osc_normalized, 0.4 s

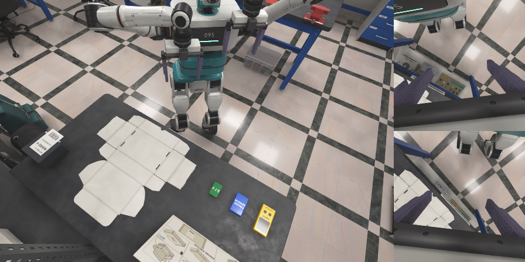R 341 -152 265, 0 0 -100, 0 100 0, 128. L 287 107 335, 0 0 -100, 0 100 0, 128. Base. Camera 968 -233 847, -50 14 -85, 17 98 6

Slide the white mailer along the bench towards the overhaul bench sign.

[0.000, 0.000, 0.000, 0.000, 0.000, 0.000, -1.00, 0.002, -0.007, 0.004, 0.000, 0.000, 0.000, -1.00, 0.101, 0.001, -0.003]
